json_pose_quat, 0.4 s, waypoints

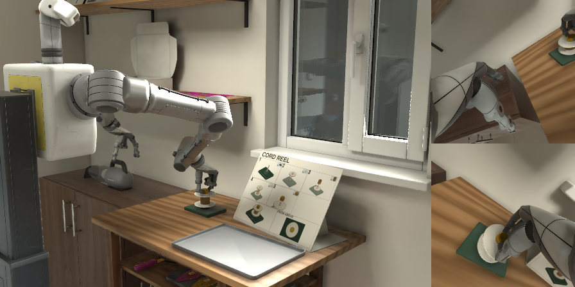R 692 -17 85, -1 3 -100, 100 -2 -1, 12, tips 16 31 122, 18 71 123, 7 47 71, -11 44 63. L 517 289 218, 0 0 -100, -99 -12 0, 104, tips 9 11 133, 26 -112 135, 7 -113 135, -11 -43 71. Base. Camera -704 -1446 673, 70 69 -19, 70 -72 -1
{"right": {"position": [0.692, -0.017, 0.085], "rotation": [0.014, -0.715, -0.699, -0.008], "gripper": 0.012, "thumb": [0.016, 0.031, 0.122], "index": [0.018, 0.071, 0.123], "middle": [0.007, 0.047, 0.071], "ring": [-0.011, 0.044, 0.063]}, "left": {"position": [0.517, 0.289, 0.218], "rotation": [0.000, 0.748, -0.664, -0.002], "gripper": 0.104, "thumb": [0.009, 0.011, 0.133], "index": [0.026, -0.112, 0.135], "middle": [0.007, -0.113, 0.135], "ring": [-0.011, -0.043, 0.071]}, "base": [0.000, 0.000, 0.000]}

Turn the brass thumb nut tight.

{"right": {"position": [0.694, -0.019, 0.086], "rotation": [0.008, -0.949, -0.316, -0.003], "gripper": 0.000, "thumb": [0.017, 0.039, 0.120], "index": [0.018, 0.064, 0.121], "middle": [0.007, 0.048, 0.068], "ring": [-0.011, 0.046, 0.061]}, "left": {"middle": [0.007, -0.112, 0.135]}}
